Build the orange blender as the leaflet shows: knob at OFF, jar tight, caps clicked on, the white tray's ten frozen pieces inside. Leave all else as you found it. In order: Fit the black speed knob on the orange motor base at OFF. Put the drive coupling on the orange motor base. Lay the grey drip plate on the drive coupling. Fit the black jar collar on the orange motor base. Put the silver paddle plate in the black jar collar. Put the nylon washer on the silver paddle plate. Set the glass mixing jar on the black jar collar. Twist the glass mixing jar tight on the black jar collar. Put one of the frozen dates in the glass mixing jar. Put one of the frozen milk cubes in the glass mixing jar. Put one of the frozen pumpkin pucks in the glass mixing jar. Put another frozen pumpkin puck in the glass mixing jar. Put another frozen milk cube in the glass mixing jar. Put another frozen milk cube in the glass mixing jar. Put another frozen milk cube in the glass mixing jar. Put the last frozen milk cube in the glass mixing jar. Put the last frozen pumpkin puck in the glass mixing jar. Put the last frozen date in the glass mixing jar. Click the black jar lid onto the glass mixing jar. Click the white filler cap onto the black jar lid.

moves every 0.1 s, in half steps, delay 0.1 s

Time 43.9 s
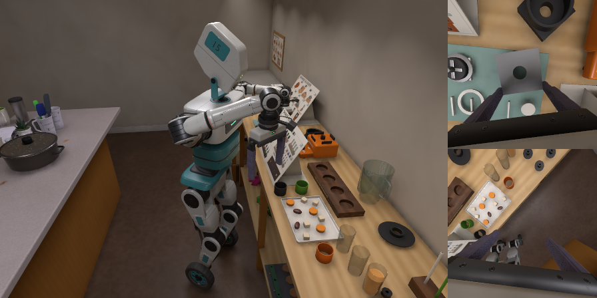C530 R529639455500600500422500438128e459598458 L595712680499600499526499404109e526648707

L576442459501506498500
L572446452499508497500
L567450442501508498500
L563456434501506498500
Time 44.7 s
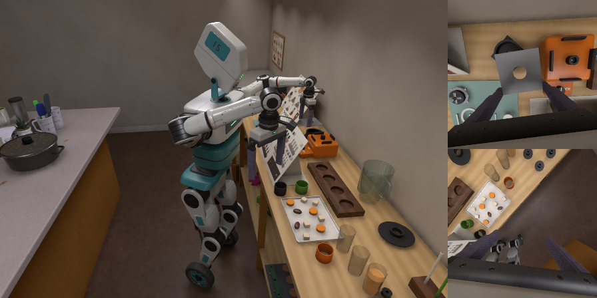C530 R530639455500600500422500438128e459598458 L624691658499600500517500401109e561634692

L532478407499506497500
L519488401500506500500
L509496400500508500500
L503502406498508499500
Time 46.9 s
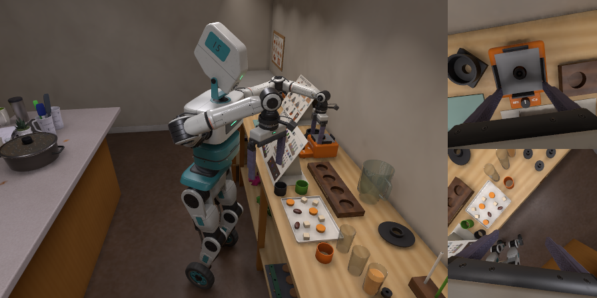C530 R530639455500600500422500438128e459598458 L632701621499600500506500400109e578630672

hold
L500500500500500500515
hold
hold
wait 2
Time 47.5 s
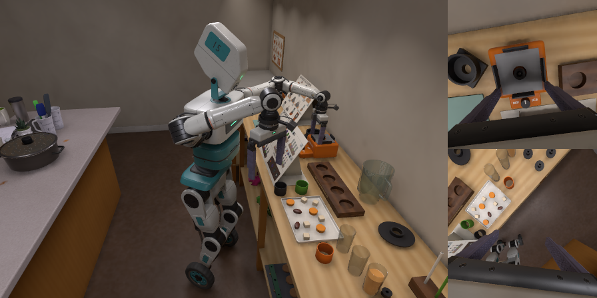C530 R530639454500600500422500438128e459598458 L632701621499600500506500400124e578630672

hold
L500488500
L500464500
L505450518500494500500e494482506
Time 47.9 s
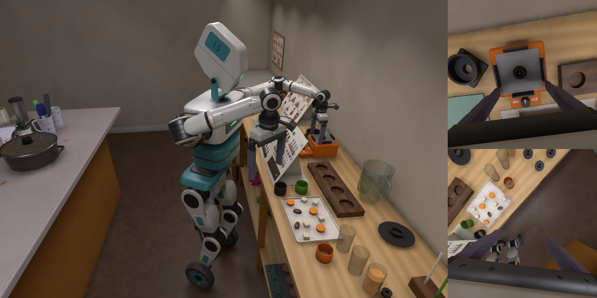C530 R530639455500600500422500438128e459598458 L632699621499600500506500400124e578630672

L514450549500482500500e486480517
L521462578500472500500
L527476593501468498500
L529484600503466499504
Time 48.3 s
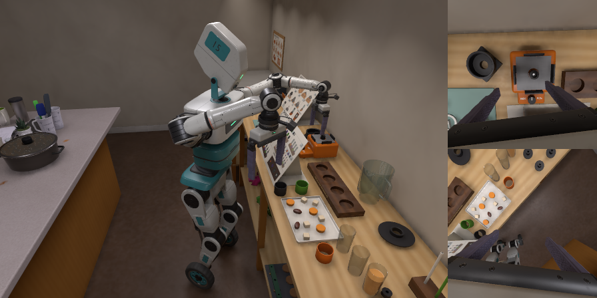C530 R530639454500600500422500438128e459598458 L636689633499600499521499402124e575627676

L526488601502466501500
L527498599500464500500
L528516597501464498500
L527536593503464499500
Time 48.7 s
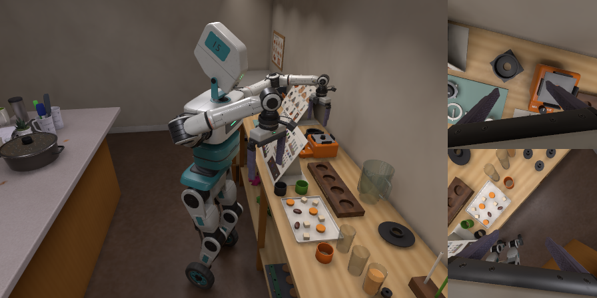C530 R530639454500600500422500438128e459598458 L642688655500600499547500412128e572628681

L525554586503464499500
L518560562503472499500
L509554532501486498500
L503538509
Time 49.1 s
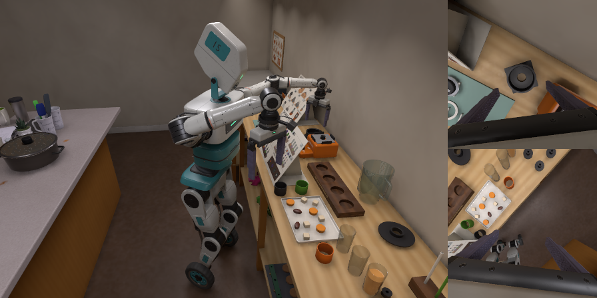C530 R530639455500600500422500438128e459598458 L646699671500600500566500425128e572632681

L502518501
hold
hold
hold
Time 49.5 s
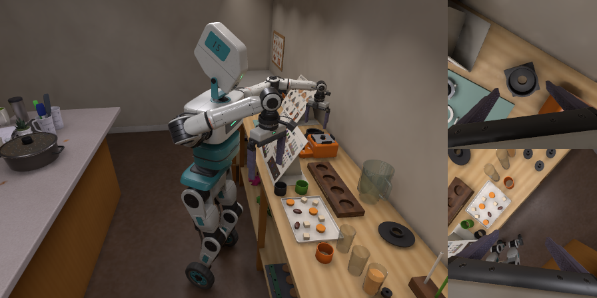C530 R530639454500600500422500438128e459598458 L646703671501600500566500425128e572634682

hold
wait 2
L500514500
L500532500
L502554501501500503500
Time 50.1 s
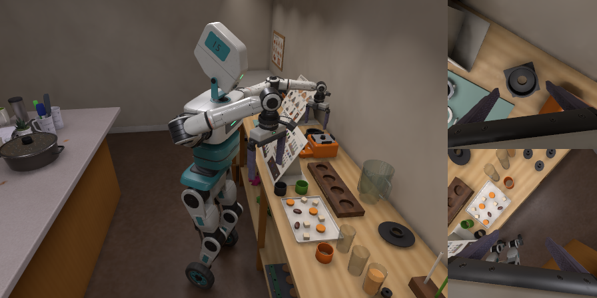C530 R530639454500600500422500438128e459598458 L646705671501600500566500425128e572634682

L502564501e508512488
L500556500e507506492
L500538500e503508497
L500524500
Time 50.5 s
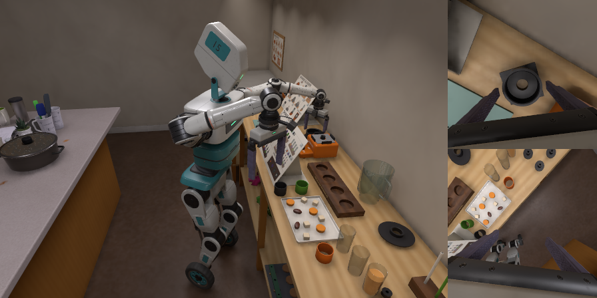C530 R530639455500600500422500438128e459598458 L647717671499600501566501425128e573636680

L500516500498500499460
L500508500498500499460
L500504500500500500460
L500502500
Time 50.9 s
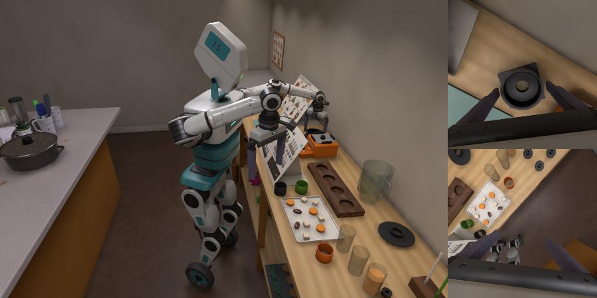C530 R530639454500600500422500438128e459598458 L647720671500600500566500425128e574638680

L500502500500500500460
L500500500500500500490
L500500500500500500490
L500500500500500500490
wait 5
L500480500
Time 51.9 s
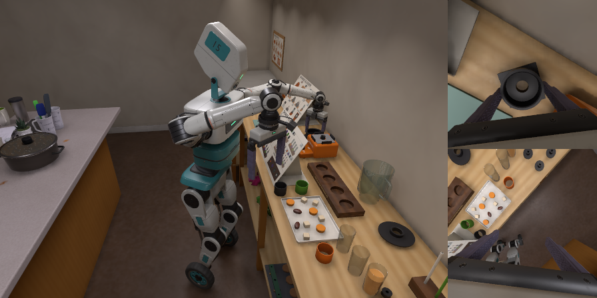C530 R530639454500600500422500438128e459598458 L647720671500600500566500425106e574638679

L500456500
L500430494500508500500
L499412489500520500500
L499402485500526500500
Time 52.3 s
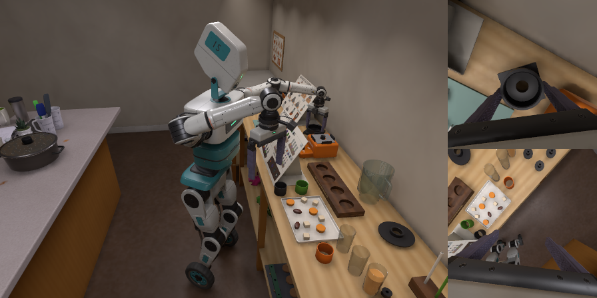C530 R530639455500600500422500438128e459598458 L647712671500600500564500423106e573635680

L498404480500528500500
L497408470500530500500
L497416457502532501500
L497432438502536501500
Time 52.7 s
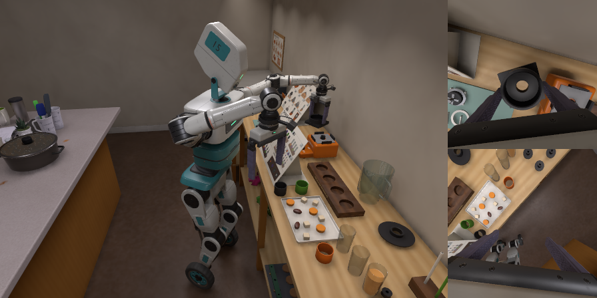C530 R530639455500600500422500438128e459598458 L646689665500600500544500410106e573630680

L496452421500536500500e514474475
L493474410500532500500e515478473
L492490407500530500500
L493498405499530502500
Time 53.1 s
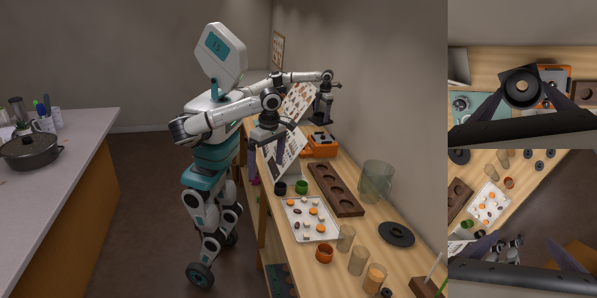C530 R530639454500600500422500438128e459598458 L645680648500600501519501402106e575624675

L493498403499528502500
L493500403498528499500
L493506412498528499500
L495520444500518500500
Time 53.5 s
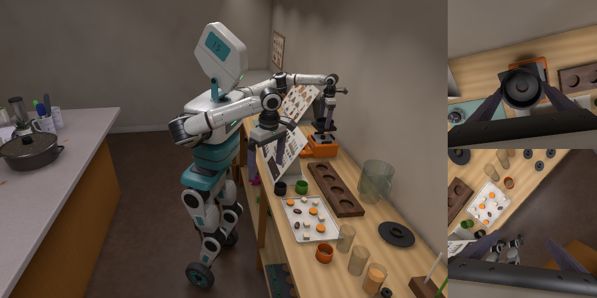C530 R530639454500600500422500438128e459598458 L644680627500600501497501400106e580623667

L499530477
L501522496
L499508502
hold
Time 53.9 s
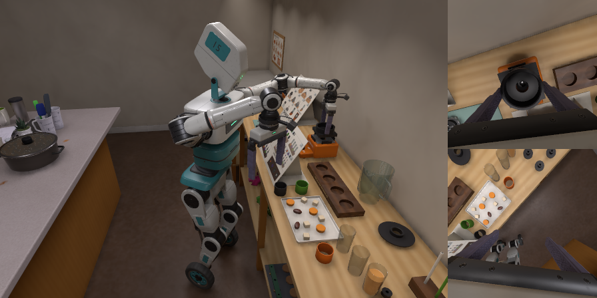C530 R530639455500600500422500438128e459598458 L643685621500600501492501400106e582624663

hold
hold
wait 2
L500514500498500499500
L500530500
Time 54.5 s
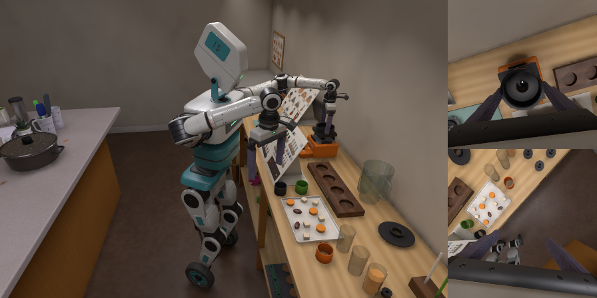C530 R530639455500600500422500438128e459598458 L643685621500600501492501400106e582625664

L502536501498500499500
L499530502
L500528500
L500530500
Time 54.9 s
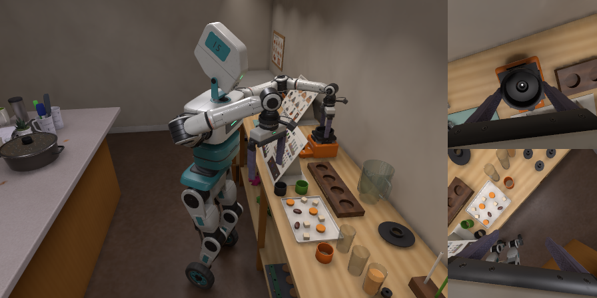C530 R530639455500600500422500438128e459598458 L643692622500600500492500400106e582627665

L502536501
L504536499e499504502
L504540499
hold
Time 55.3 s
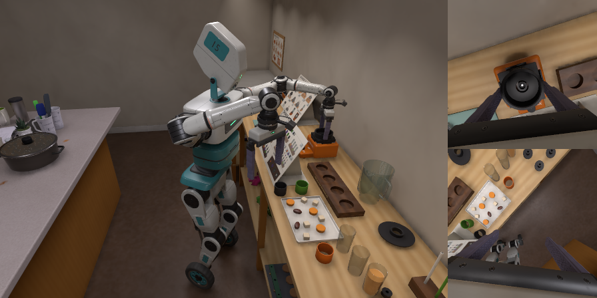C530 R529639455500600500422500438128e459598458 L643694622500600500492500400106e582628665

hold
hold
L504528501
L502516501
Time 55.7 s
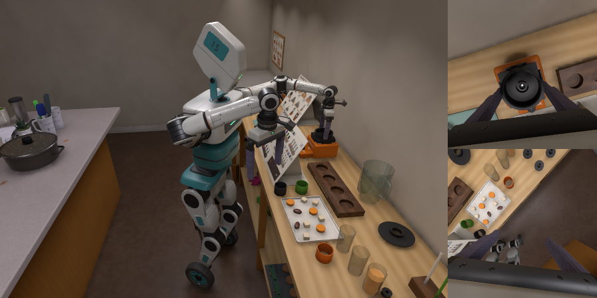C530 R529639454500600500422500438128e459598457 L643694622500600500492500400106e582628665

L502504501
L500494500
L500492500
hold
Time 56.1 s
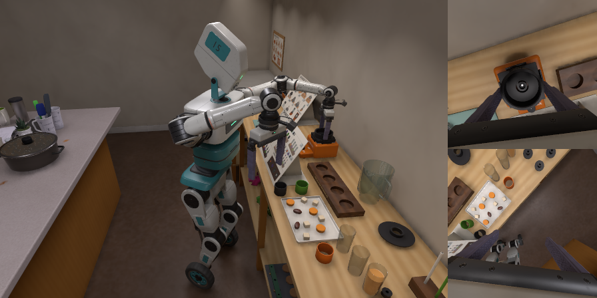C530 R530639454500600500422500438128e459598458 L643694622500600500492500400106e582628666

hold
L500492500498500499518
hold
hold
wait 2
